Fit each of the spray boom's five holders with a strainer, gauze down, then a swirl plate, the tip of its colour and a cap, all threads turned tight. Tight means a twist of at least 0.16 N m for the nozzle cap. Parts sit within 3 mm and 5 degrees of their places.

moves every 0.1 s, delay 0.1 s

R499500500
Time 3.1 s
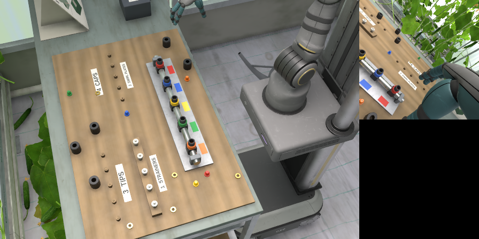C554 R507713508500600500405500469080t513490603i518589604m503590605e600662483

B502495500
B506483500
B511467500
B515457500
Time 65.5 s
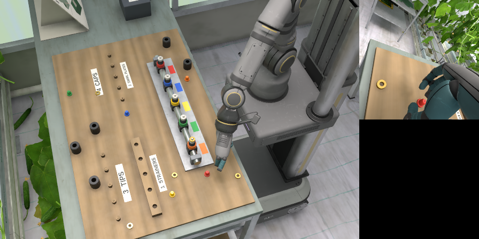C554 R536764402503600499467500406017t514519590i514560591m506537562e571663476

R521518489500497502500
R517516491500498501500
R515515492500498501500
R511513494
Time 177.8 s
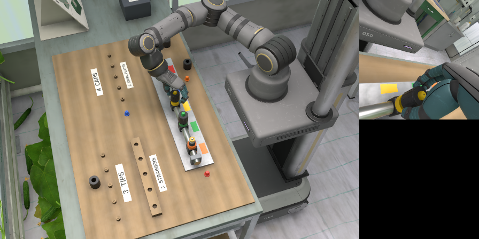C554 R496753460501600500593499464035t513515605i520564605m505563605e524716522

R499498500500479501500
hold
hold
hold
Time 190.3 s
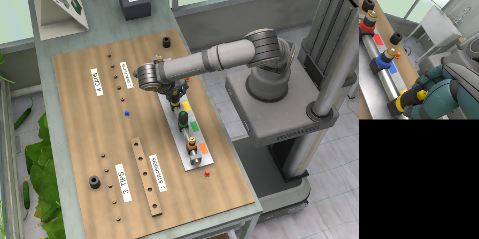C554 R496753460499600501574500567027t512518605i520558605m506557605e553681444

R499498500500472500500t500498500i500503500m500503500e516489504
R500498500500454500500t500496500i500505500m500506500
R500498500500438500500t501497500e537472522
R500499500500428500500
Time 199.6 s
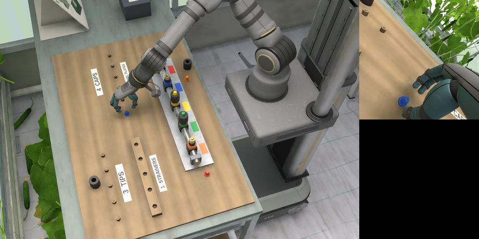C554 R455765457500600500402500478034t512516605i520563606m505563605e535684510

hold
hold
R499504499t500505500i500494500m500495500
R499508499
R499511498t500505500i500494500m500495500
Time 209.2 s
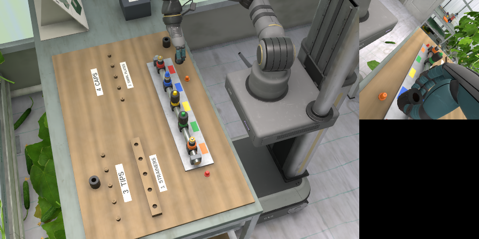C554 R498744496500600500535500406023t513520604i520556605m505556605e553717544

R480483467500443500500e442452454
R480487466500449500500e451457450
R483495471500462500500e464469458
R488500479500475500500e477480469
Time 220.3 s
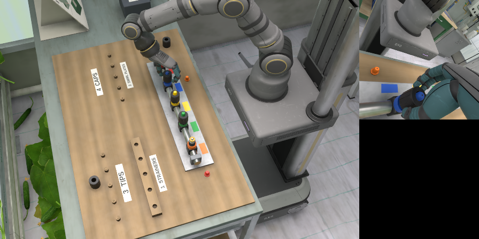C554 R489752481500600500592500460035t513515605i520563605m506563605e536676486

hold
hold
Rt500506500i500496500m500495500
R500500500500502500500
R500500500500506500500i500496500m500495500
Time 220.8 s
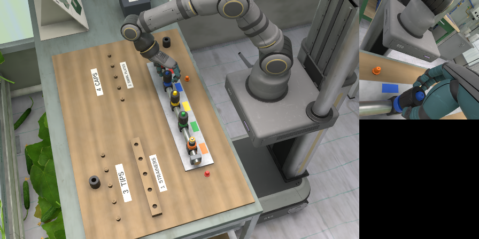C554 R489752481500600500592500460030t513518605i520561605m506560605e536676486

R500500500500512500500t500499500i500496500m500495500
R500500500500524500500t500499500m500495500
R500500500500537500500i500496501m500495500
R500500501500552500500i500496501m500495500
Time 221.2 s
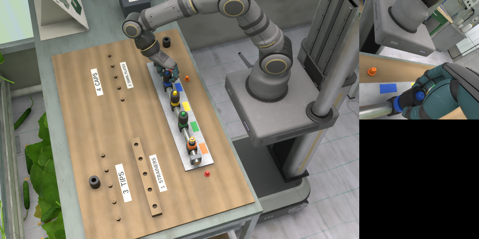C554 R489752480500600500580500440026t512516605i520557605m506555606e538675487

R500500501500564500500i500495500m500499500
R499499501500572500500i500493499m500500499
R499499501499575500500t501507499i500497499m500496499
R498499501499576501500t501512498i499496499m499492498
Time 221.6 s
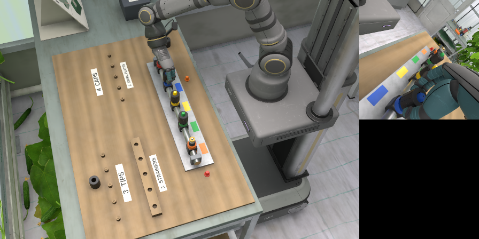C554 R490752480500600500516500401025t512516605i520553606m506555606e549669489

R498500501500575501500t502517496i498493497m499490496
R499499501500575500500t502517496i498492497
R500500501500574500500
R500499501500567500500
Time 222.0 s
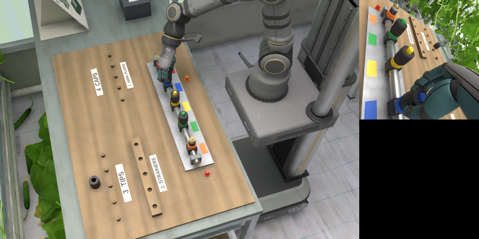C554 R489752480500600500427500431022t512519604i520553605m505555606e567663486

R500499501500559500500t501515496m500490496
R501499501500553500500t502514497
R501499501500548501500
R501499501500544501500e515502470
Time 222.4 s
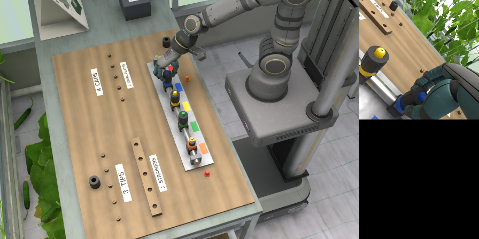C554 R489752481501600500402500480022t512520604i520554605m505556606e579663482

R500498500500542501500
R500499500500543500500e504508447
R501498500500548499500
R501499500501552499500
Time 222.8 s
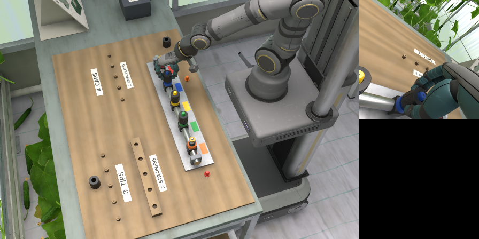C554 R489752481499600499404499530022t512520604i520554606m505556606e582665467

R501499500501559499500
R501500500501566499500i499489497m499487495
R501500500500572499500
R502500499500575498500
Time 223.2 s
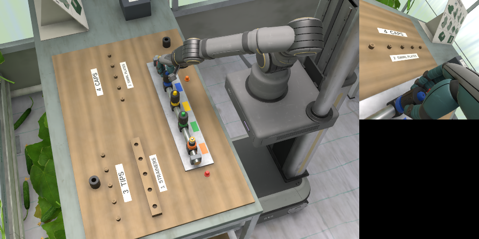C554 R489752481499600500448500586022t512520604i521554606m505555606e576678441

R502500499500575498500
R502500498500575498500
R502499498500575499500
R501499498499575499500
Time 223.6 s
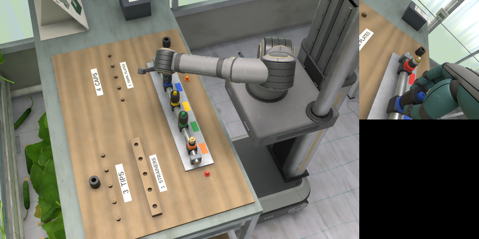C554 R489753482499600500532500595022t513520605i521554606m505555606e557693431

R501499498499568499500
R500499498499558499500
R500499498499539499500t499512497i497491497m500490496
R500499498499521499500t499514497
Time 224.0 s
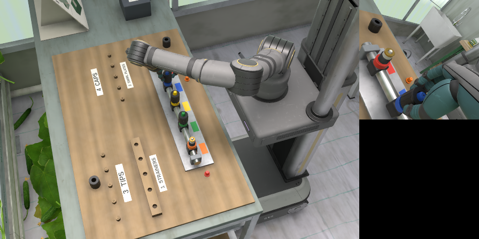C554 R489753482500600500586500551022t513519605i521553606m505554606e541700436

hold
hold
hold
R500500500500500500500
hold
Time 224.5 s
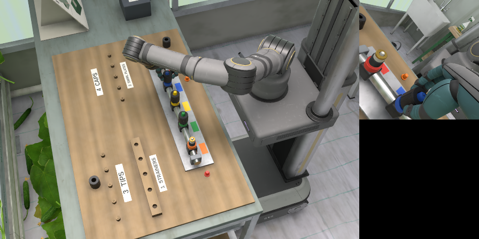C554 R490753482500600500589500545022t513519605i520554606m505554606e539701437

hold
hold
R500500500500500500500
hold
hold
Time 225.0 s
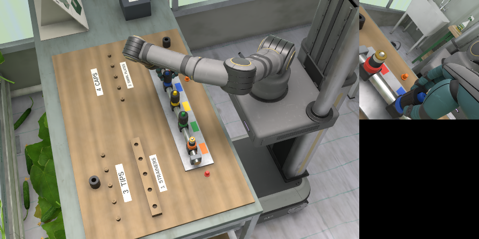C554 R490753482500600500590500544022t512519605i520553605m505554606e539701437

hold
R499499498499498500500t500513497i499493498m500491497
R499499497499496500500t500505499i500497499m500496499
R499499497499495500500t500499500i500501500m500501500
R499499497500493500500
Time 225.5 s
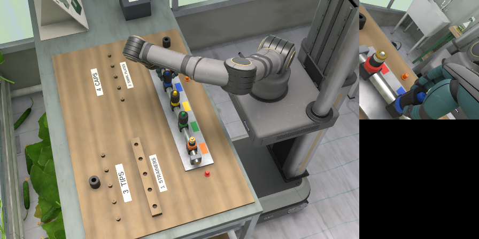C554 R489753481500600500588500547025t513518605i521555606m505556606e539700436

R499499498500484500500t499498500i499501500m500501500
R500499499500471500500t499497500i499501500m500501500
R500500500500453500500t500495499i499503499m500504499
R499500500500438500500t500496500i499507499m500508499
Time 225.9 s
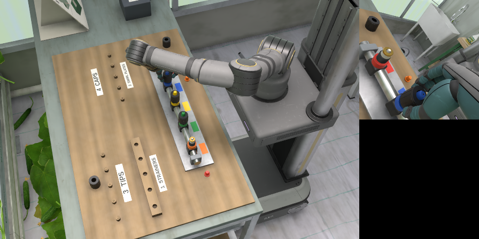C554 R489753481500600500566500575031t512514604i520559605m505559606e545699433

R499500501500427500500t500499500i500508499m500507499
R499499501500423500500t500501500i500505500m500504500
R499499501501422500500t500502500i500501500m500501500
R499499501501422500500m500499500
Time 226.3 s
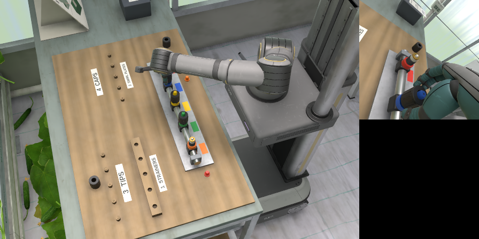C554 R489752481500600499497501600037t512514605i520565605m505564605e565689432

R499500501501422501500
R499500500500423501500i500499500
R500501500500431501500
R500502500500439500500
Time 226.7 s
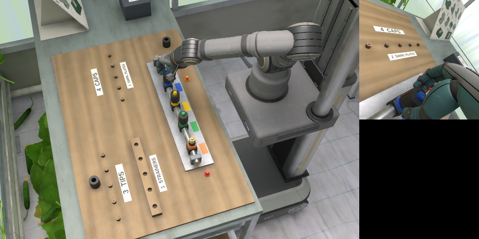C554 R489752481500600499421501561036t512515605i520563605m505563605e580671452

R499503500501446500500e505472575
R499503500501451500500
R499502501501456500500e496490552
R500502502501459500500
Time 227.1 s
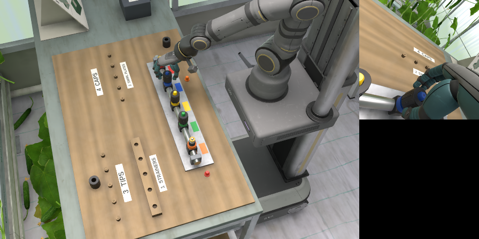C554 R489753481500600499400500507035t512515605i520563605m505563605e581663475

R500501502501457500500
R499500501500450501500
R498499500500442501500
R498498500500434501500
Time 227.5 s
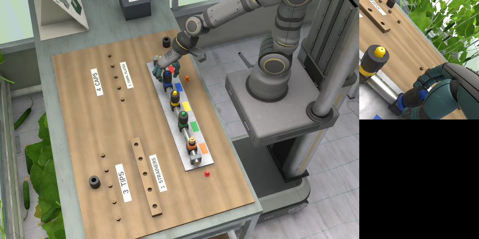C554 R489753481501600500411501455035t512515605i520563605m505563605e575662484

R498499500500428501500
R499499501500425501500
R500500501499423500500
R501500501499423500500
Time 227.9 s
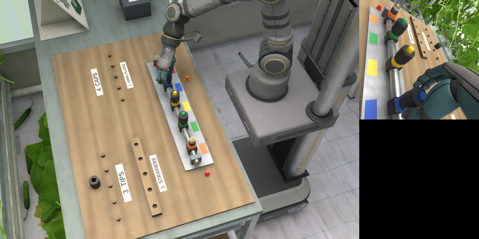C554 R489753481500600501475500403035t512515605i520563605m505563605e557665488

R501500501500423500500
R501500500500423500500
R500500500500424500500
R500500500500432499500
